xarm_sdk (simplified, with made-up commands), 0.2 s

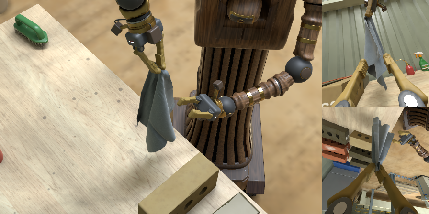R 548 -274 434, 28 32 -91, -76 65 0, 2. L 473 -184 153, 49 -62 62, -79 -62 0, 41. Camera 1375 -229 1422, -58 -2 -82, -5 100 1
right.set_servo_cartesian([548.1, -273.8, 434.2, -179.9, 25.2, -130.2])
right.set_gripper_position(17)
left.set_servo_cartesian([472.6, -183.8, 153.0, -0.2, -51.9, 128.3])
left.set_gripper_position(344)

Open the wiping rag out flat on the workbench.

right.set_servo_cartesian([548.4, -273.9, 434.3, -179.9, 25.1, -130.3])
right.set_gripper_position(0)
left.set_servo_cartesian([473.0, -184.3, 152.7, -0.2, -51.9, 128.4])
